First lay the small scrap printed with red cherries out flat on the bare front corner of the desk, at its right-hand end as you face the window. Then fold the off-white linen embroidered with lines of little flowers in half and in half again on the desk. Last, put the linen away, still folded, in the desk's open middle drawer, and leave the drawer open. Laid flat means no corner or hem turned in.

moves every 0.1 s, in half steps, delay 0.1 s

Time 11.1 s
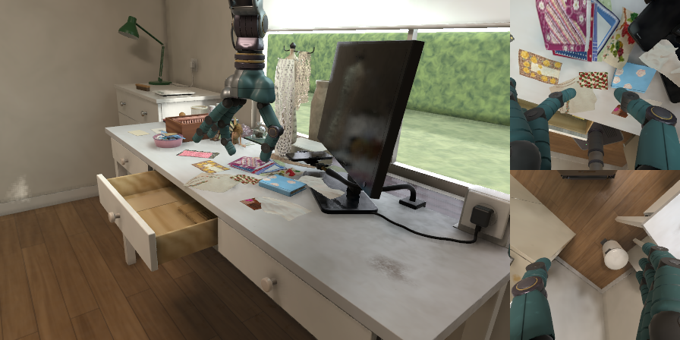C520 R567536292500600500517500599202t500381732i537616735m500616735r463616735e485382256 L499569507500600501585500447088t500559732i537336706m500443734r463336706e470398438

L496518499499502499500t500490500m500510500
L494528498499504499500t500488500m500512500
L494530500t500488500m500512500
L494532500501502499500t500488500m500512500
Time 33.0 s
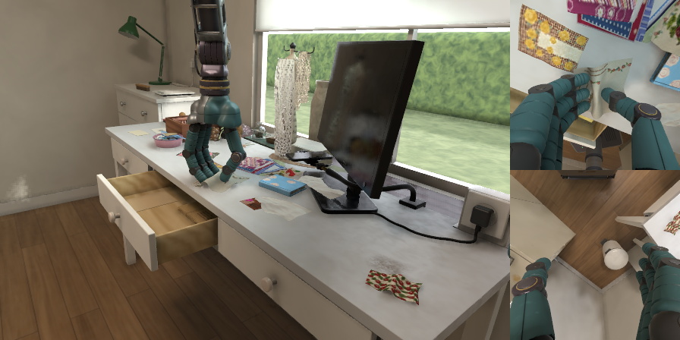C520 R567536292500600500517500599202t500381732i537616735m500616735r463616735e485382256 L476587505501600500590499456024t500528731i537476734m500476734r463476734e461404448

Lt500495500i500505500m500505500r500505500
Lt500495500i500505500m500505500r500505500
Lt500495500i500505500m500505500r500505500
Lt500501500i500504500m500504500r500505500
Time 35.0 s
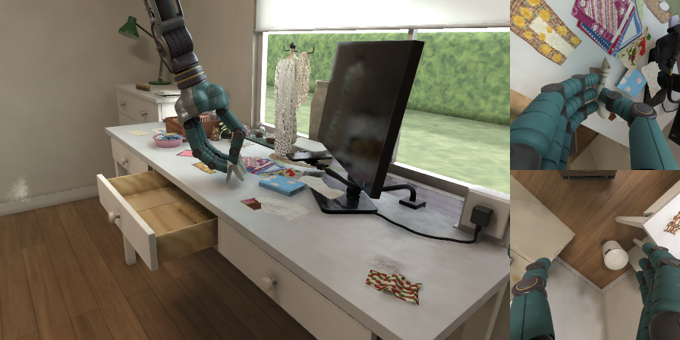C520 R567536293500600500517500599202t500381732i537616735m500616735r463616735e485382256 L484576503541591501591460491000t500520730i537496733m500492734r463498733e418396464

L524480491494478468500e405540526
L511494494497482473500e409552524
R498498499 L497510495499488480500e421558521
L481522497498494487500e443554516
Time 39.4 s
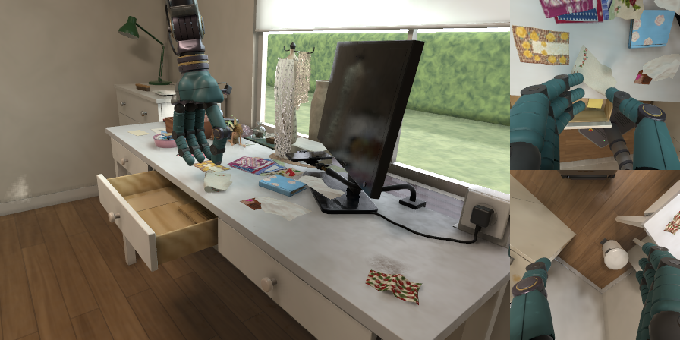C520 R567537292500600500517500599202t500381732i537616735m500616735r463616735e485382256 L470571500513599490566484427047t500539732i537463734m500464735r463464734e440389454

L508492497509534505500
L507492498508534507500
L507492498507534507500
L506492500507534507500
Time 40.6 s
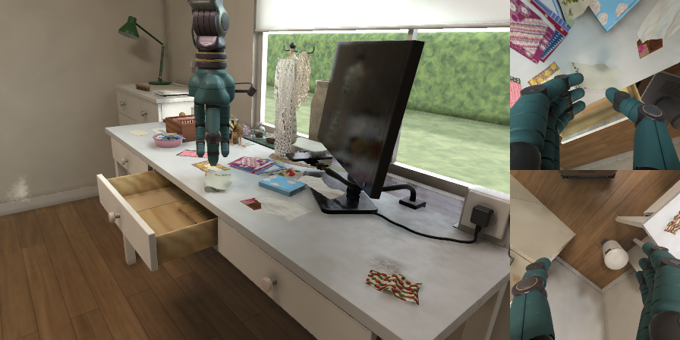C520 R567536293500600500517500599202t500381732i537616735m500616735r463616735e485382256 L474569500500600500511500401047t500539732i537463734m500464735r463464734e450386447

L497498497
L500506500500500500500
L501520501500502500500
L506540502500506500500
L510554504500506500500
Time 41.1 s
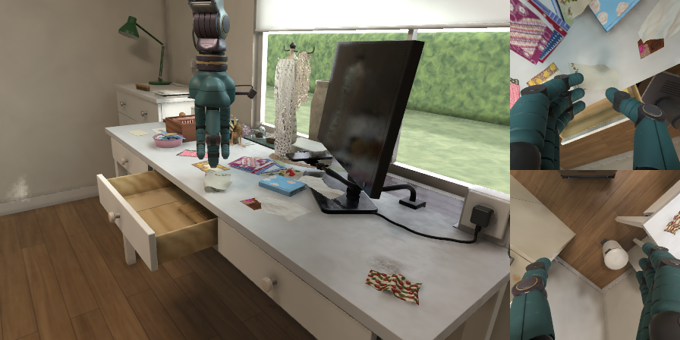C520 R567536292500600500517500599202t500381732i537616735m500616735r463616735e485382256 L474572500500600500510500401047t500539732i537463734m500464735r463464734e451389448

L509552502500506500500
L506540502
L501528501
L499520499
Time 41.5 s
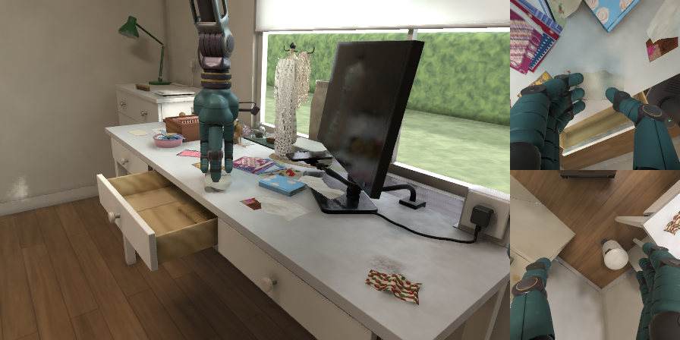C520 R567537293500600500517500599202t500381732i537616735m500616735r463616735e485382256 L476583501499600499506499400047t500539732i537463734m500464735r463464734e454399451

L497518497
L499514499
L500508497
Lm500498501
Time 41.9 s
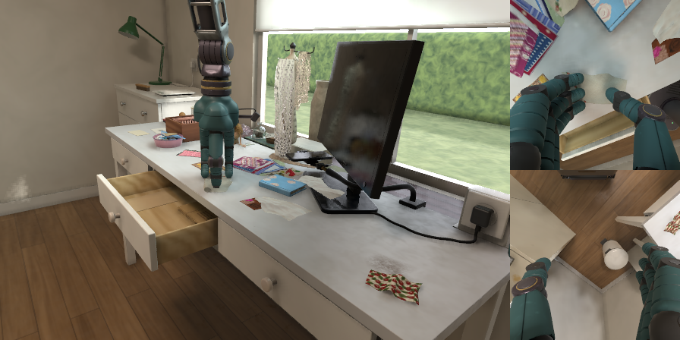C520 R567536292500600500517500599202t500381732i537616735m500616735r463616735e485382256 L476587501500600500506500400046t500539732i537464734m500465734r463464734e454402452

Lr500499501
Li500499501
Lt500497500i500501501m500501501r500502501
L497508497t500495500i500504501m500504501r500504501
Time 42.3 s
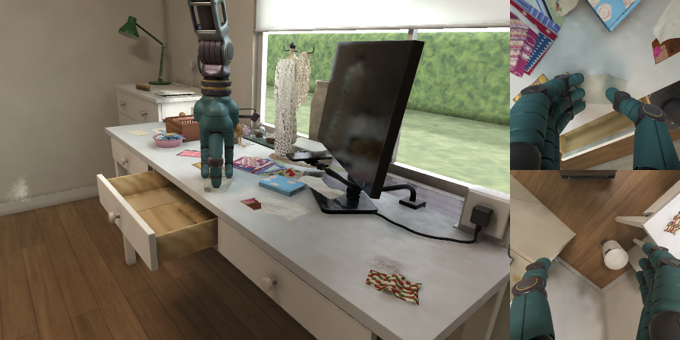C520 R567536292500600500517500599202t500381732i537616735m500616735r463616735e485382256 L476587501500600500506500400046t500539732i537464734m500465734r463464734e455402452

Li500504500r500505500
L497510495499502499500t500495500i500505500m500505500r500505500
Lt500495500i500505500m500505500r500505500
Lt500495500i500505500m500505500r500505500
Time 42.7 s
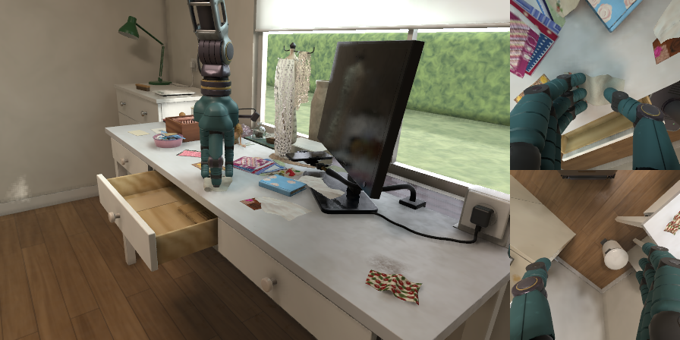C520 R567536292500600500517500599202t500381732i537616735m500616735r463616735e485382256 L476587502500600500505500400037t500534732i537469734m500469734r463469734e454402452

Lt500496500i500505500m500504500r500505500
Lt500496500i500505500m500504500r500504500
Lt500496500i500504500m500504500r500504500
Li500504501r500504501
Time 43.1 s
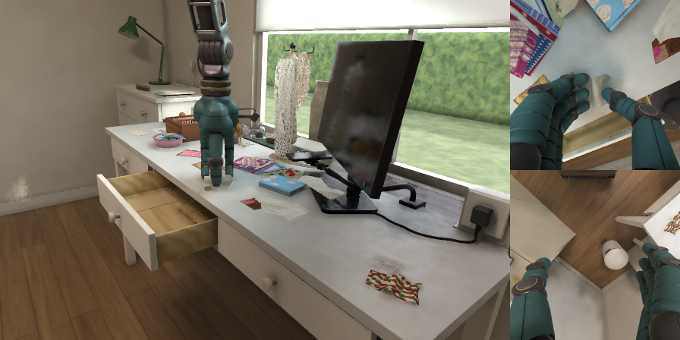C520 R567536292500600500517500599202t500381732i537616735m500616735r463616735e485382256 L477587501500600500505500400026t500530731i537475734m500475734r463475734e454402452

Lt500496501i500504501m500503501
Li500504501m500503501r500504501
Lt500496500i500505500m500504500r500504500
Lt500495500i500505500m500504500r500505500
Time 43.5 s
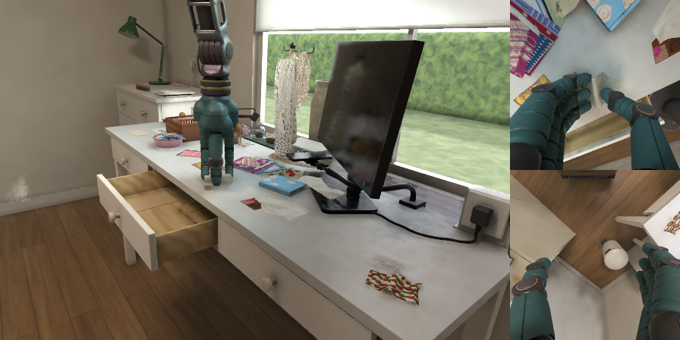C520 R567536292500600500517500599202t500381732i537616735m500616735r463616735e485382256 L477587501500600500505500400019t500526732i537480735m500479734r463480735e454402452

Lt500495500i500505500m500504500r500505500
Lt500501500i500505500m500504500
Li500505500m500504500r500504500
Li500504501m500503501r500504501
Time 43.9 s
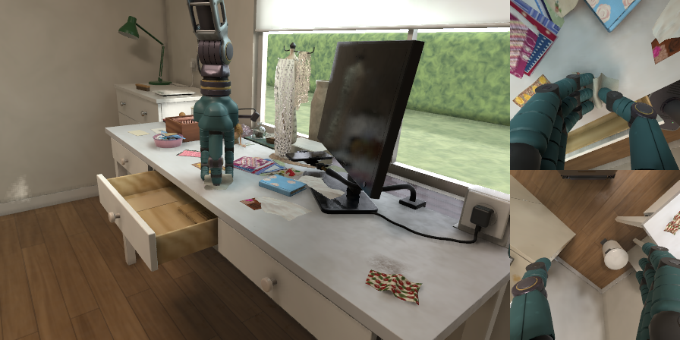C520 R567536292500600500517500599202t500381732i537616735m500616735r463616735e485382256 L477587501500600499505499400010t500523731i537487734m500484734r463486734e454402452

Li500504501m500503501
L497506495500498500500i500504500m500503501r500504501
L495500493493494499500i500505500m500504500r500504500
L495490493486488495500m500504500r500505500
L496478496480482493500m500504500
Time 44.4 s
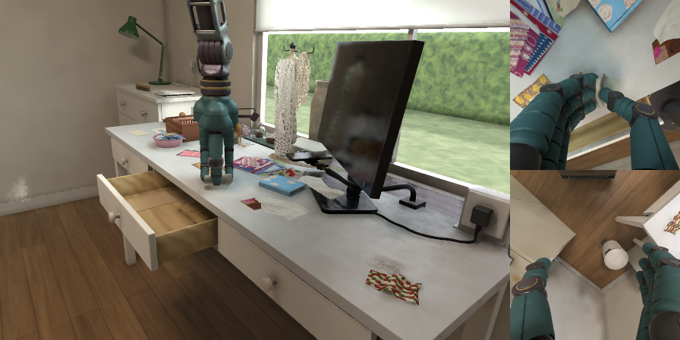C520 R567537293500600500517500599202t500381732i537616735m500616735r463616735e485382256 L476587501500600498507498400007t500525731i537493735m500490734r463492734e453403453

L494466498475478489500m500504500e440512535
L494460495471476488500t500498500i500502500m500500499e436516537
L491462492471474488500t500494498i500503499m500501499r500502499e440522535
L492468485471474488500t500491497i500505498m500502499r500503498
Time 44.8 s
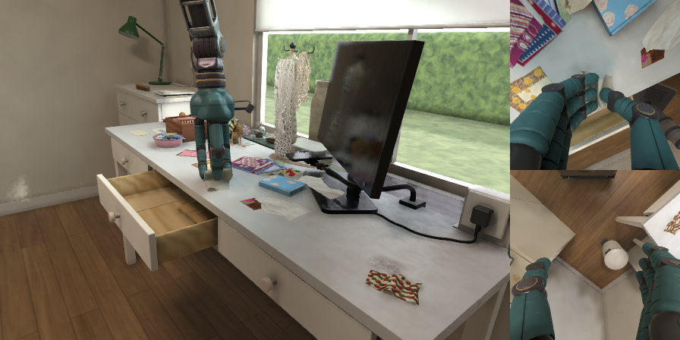C520 R567536292500600500517500599202t500381732i537616735m500616735r463616735e485382256 L476582500507598482521481404003t500525731i537495735m500494734r463495734e443404458

L490472481471476488500
L490474478471476488500r500502499
R497496497 L487474475471474488500
L486474474469474486500
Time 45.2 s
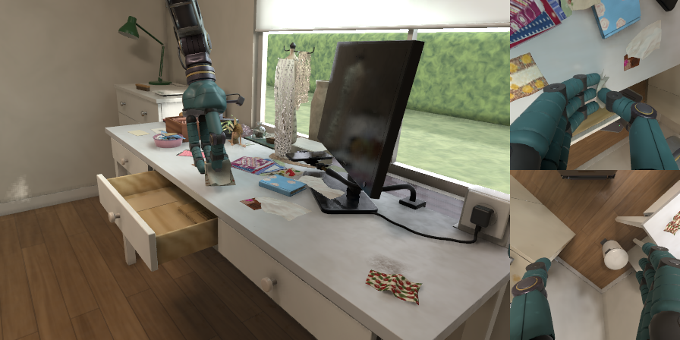C520 R567536293500600500517500599202t500381732i537616735m500616735r463616735e485382256 L475576496519592465536461415000t500520730i537500733m500492734r463498733e433407463

L487476475471476488500m500504498r500501500
L486490485475480489500
L485504492481484491500
L479522506488492495500
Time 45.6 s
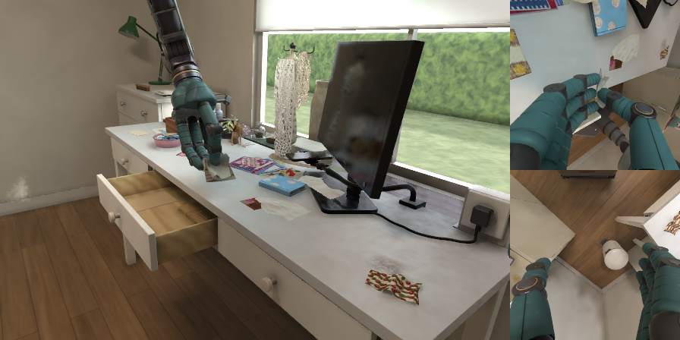C520 R567536292500600500517500599202t500381732i537616735m500616735r463616735e485382255 L473573491533582453545443432000t500520730i537500733m500492734r463499732e423412468

L478530518
L478528526
L476522530
L472516531
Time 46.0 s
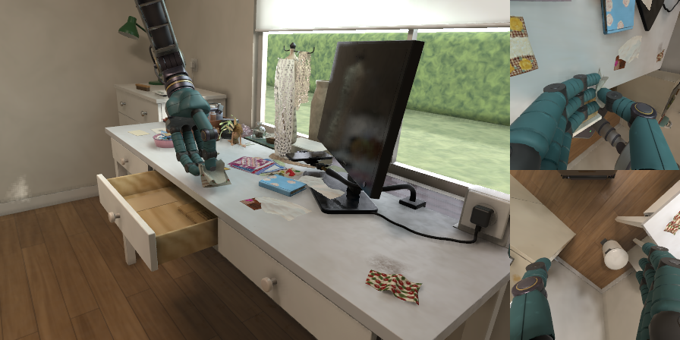C520 R567536293500600500517500599202t500381732i537616735m500616735r463616735e485382256 L469579494536579450546438436000t500520730i537500733m500492734r463499732e419422470

L472516531
L475512528
L479510527
L481508521
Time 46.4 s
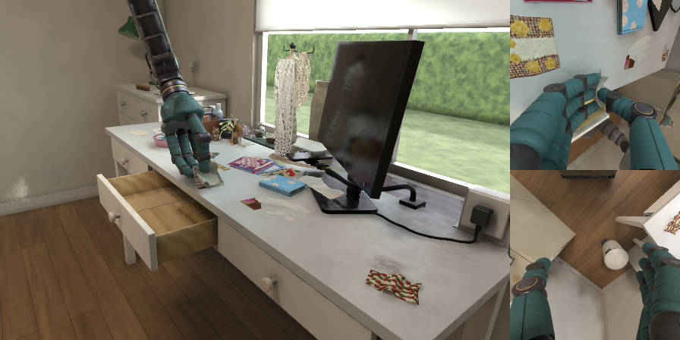C520 R567536292500600500517500599202t500381732i537616735m500616735r463616735e484382255 L464583501536579450546438437000t500520730i537500733m500492734r463499732e417430472

L484506518
L489502509
hold
hold
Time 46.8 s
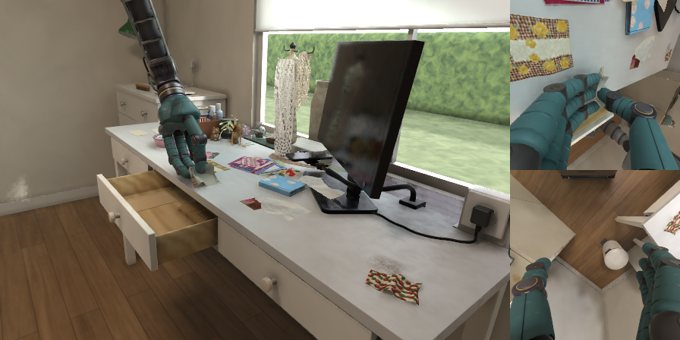C520 R567536292500600500517500599202t500381732i537616735m500616735r463616735e485382255 L461585505536579450546438436000t500520730i537500733m500492734r463499732e415435472

hold
hold
L497492500i500499500
L496488502t500500499i500492501m500498499r500493501
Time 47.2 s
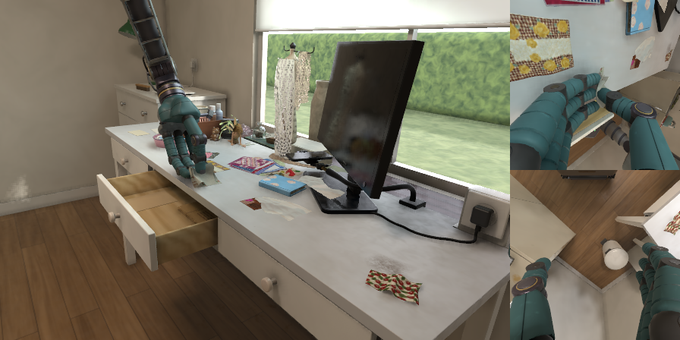C520 R567536292500600500517500599202t500381732i537616735m500616735r463616735e485382255 L461585505536579450547439436000t500520730i537500733m500492734r463499732e415435472

L495486503t500508501i500482501m500486500r500481502
L495486503t500513502i500474501m500482500r500479501
L491484508t500512502i500477501m500481501r500482501
L487482512r500485501
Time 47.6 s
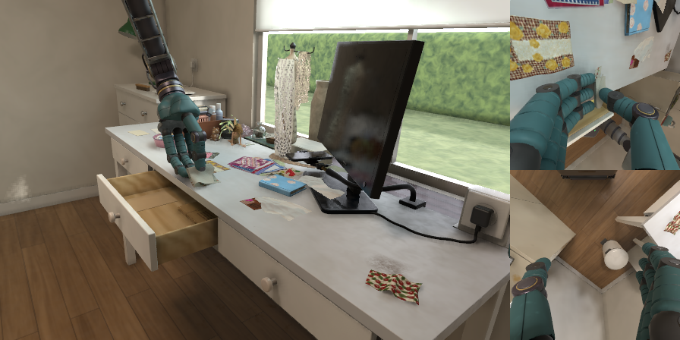C520 R567536292500600500517500599202t500381732i537616735m500616735r463616735e485382256 L460583506536579450547439436017t500526731i537484734m500481734r463484734e415433472

L484478515
L485476514503504500500r500495500
L489478506510514504500
L496482499517524507500
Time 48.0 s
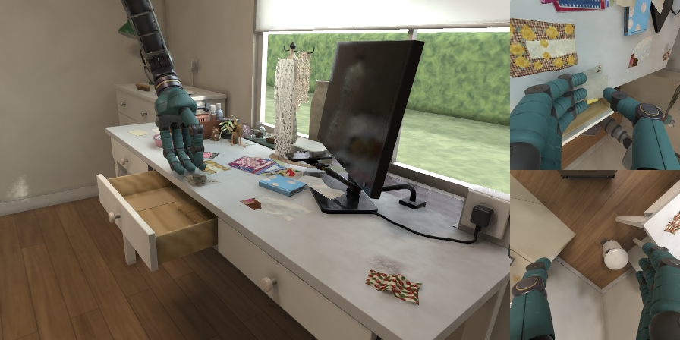C520 R567536292500600500517500599202t500381732i537616735m500616735r463616735e485382255 L458579509535579451546439435035t500533732i537469734m500469735r463470735e414432472

L500482494522530509500
L499480492522530509500
L498480490522530509500
L498482490523530510500
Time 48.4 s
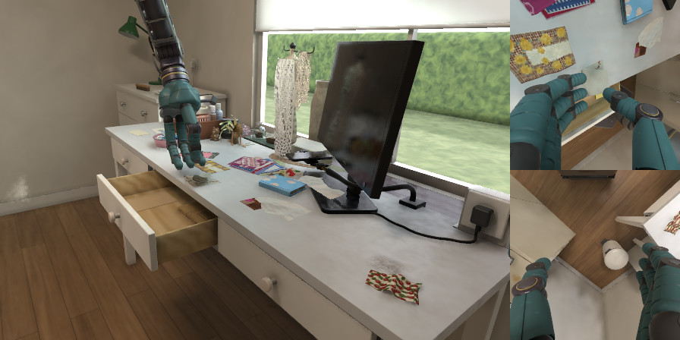C520 R567537292500600500517500599202t500381732i537616735m500616735r463616735e485382256 L457576509523587457535452420036t500533732i537469734m500469735r463469734e421420470

L498484490522530511500
L501486487520530510500
L501488487520530507500
L501490487520530504500
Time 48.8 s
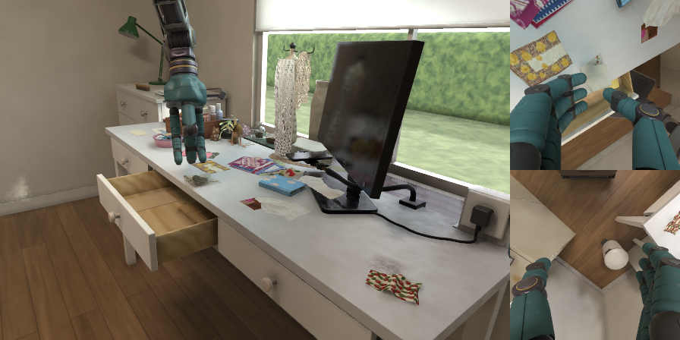C520 R567536292500600500517500599202t500381732i537616735m500616735r463616735e485382256 L456574508509595469518468407036t500533732i537469734m500469735r463469734e429407465

L498492487521530500500
L496494486521530494500
L499496486518530492500
R497496500 L499496486518530492500
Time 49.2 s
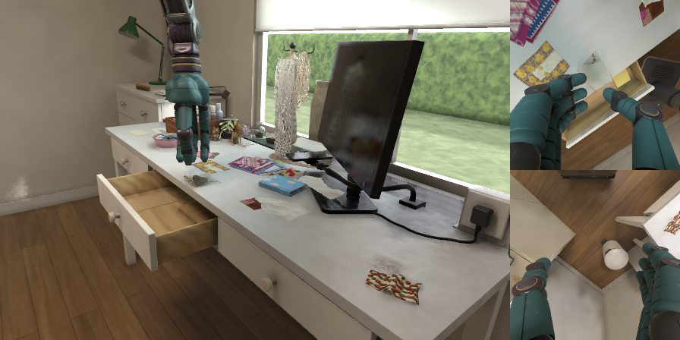C520 R567536292500600500517500599202t500381732i537616735m500616735r463616735e485382256 L456574506504599483496483401036t500533732i537469734m500469735r463469734e432396460

L500500484518528492500
L500500484519528490500
R497496497 L500500484519528490500
L498500485519530490500
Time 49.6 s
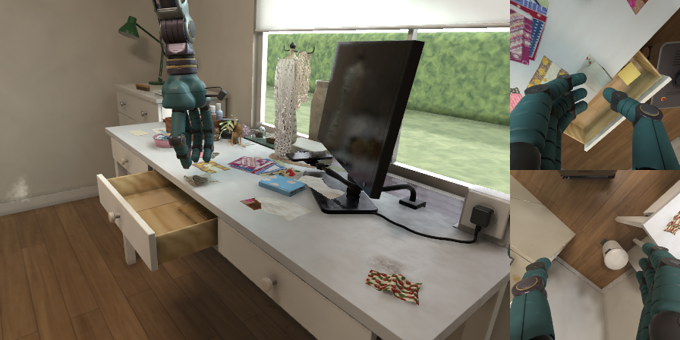C520 R567537293500600500517500599202t500381732i537616735m500616735r463616735e485382256 L457574504508600497474499403036t500533732i537469734m500469735r463469734e428389458

L498500485518530492500
L499500486518528492500
L500502484519528490500
L499504486519530490500
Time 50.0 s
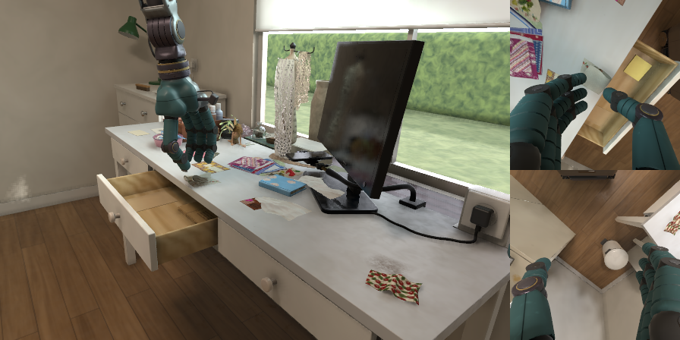C520 R567536292500600500517500599202t500381732i537616735m500616735r463616735e485382256 L458575501514599509453515413036t500533732i537469734m500469735r463469734e422386458

L499502486519530490500
L499502486518528489500
L498502485518528489500
L498502487518528489500
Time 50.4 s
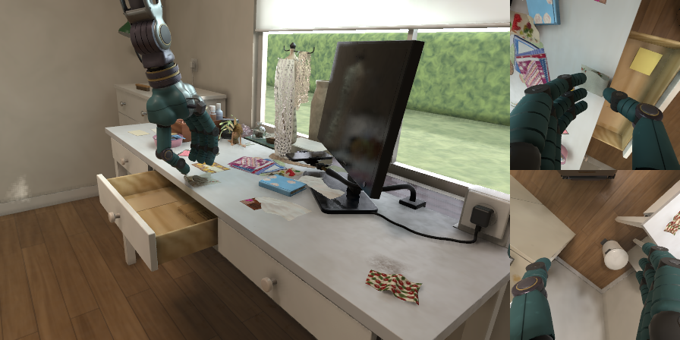C520 R567536293500600500517500599202t500381732i537616735m500616735r463616735e485382256 L459576499524595519437530429036t500533732i537469734m500469735r463469734e412387461

L499502489515524492500
L498502490511518494500
hold
L497498497500502497500
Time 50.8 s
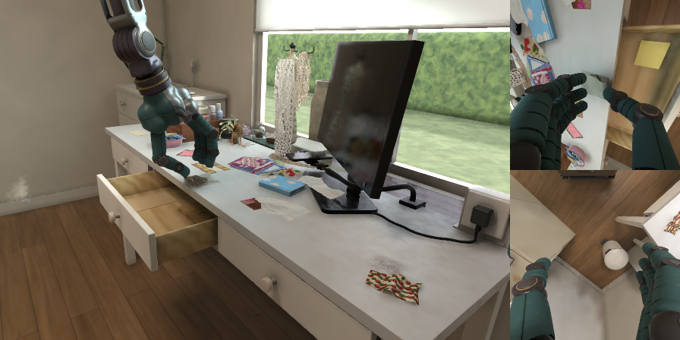C520 R567536292500600500517500599202t500381732i537616735m500616735r463616735e485382256 L459577497533591525427541446036t500533732i537469734m500469735r463469734e404390464

hold
hold
L494506498
L490518496499500501500
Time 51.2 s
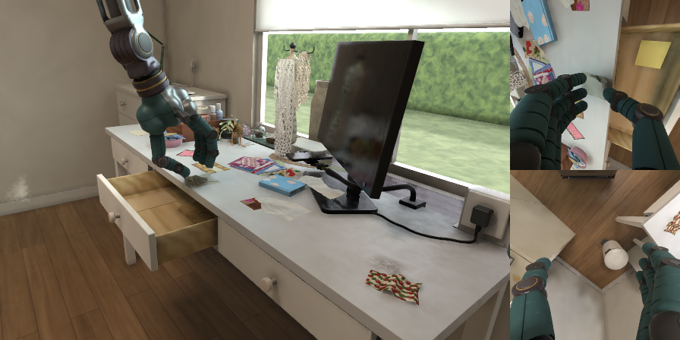C520 R567536293500600500517500599202t500381732i537616735m500616735r463616735e485382256 L459577497534591525427542446036t500533732i537469734m500469735r463469734e402391464

L487532494497500503500
L487538494499500504500
L488536495499500504500
L490528494
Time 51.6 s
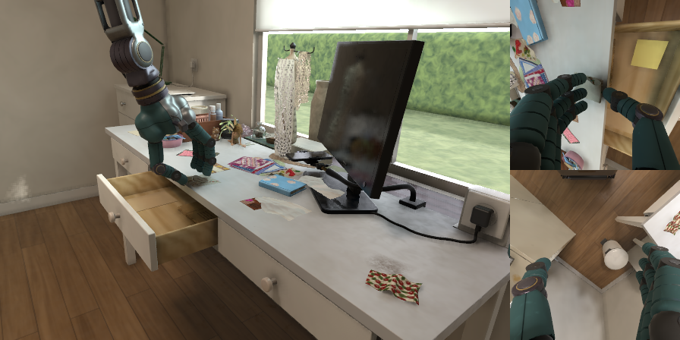C520 R567536293500600500517500599202t500381732i537616735m500616735r463616735e485382256 L457584496532592524426540446036t500533732i537469734m500469735r463469734e403396466

L493520496
L494518498
L491514495504500496500
L487510491508500488500
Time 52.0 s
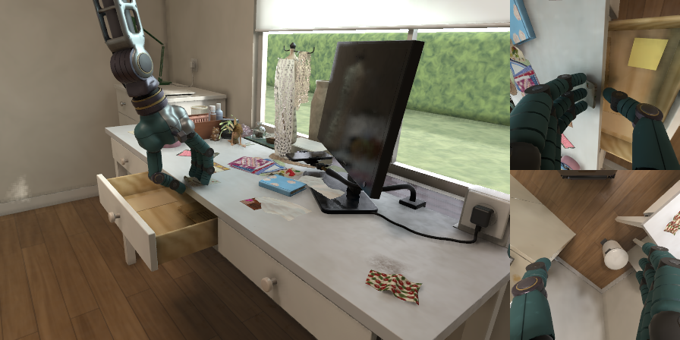C520 R567536292500600500517500599202t500381732i537616735m500616735r463616735e485382256 L456590495531592523426539446036t500533732i537469734m500469735r463469734e404401468

L478510486513500482500
L473512482514500478500
L473512479516500476500m500504500r500502500
L475510480516500476500
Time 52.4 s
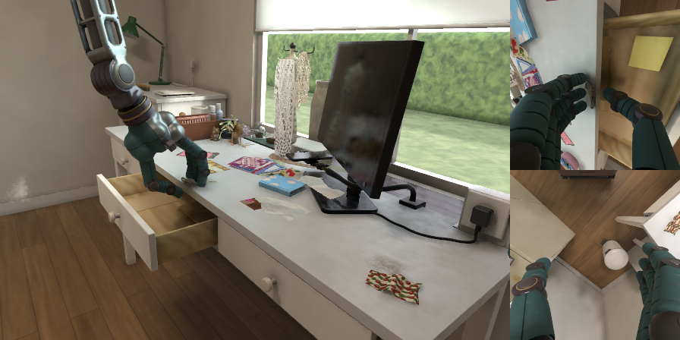C520 R567536292500600500517500599202t500381732i537616735m500616735r463616735e485382256 L453592494541586531430552450039t500533732i537469734m500466735r463468735e391409470

L480508483513500479500m500505499r500503500
L484506488510500482500
L489502491m500505499
L494500495m500505499r500503499
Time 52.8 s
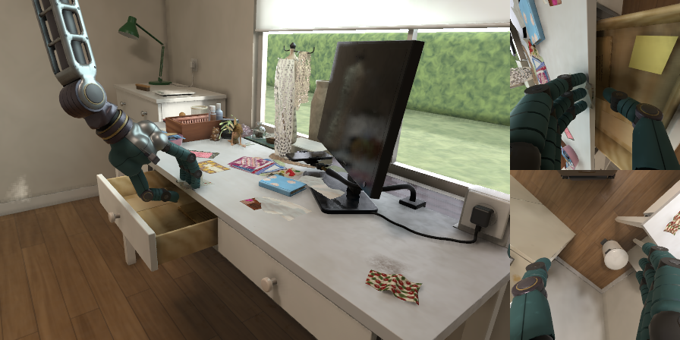C520 R567536292500600500517500599202t500381732i537616735m500616735r463616735e485382256 L450594491553575539439566456037t500533732i537469734m500468735r463468735e375421471

hold
hold
L499498499t500497500i500503500m500503499r500504500
L500496500t500495500i500505500m500501499r500506500
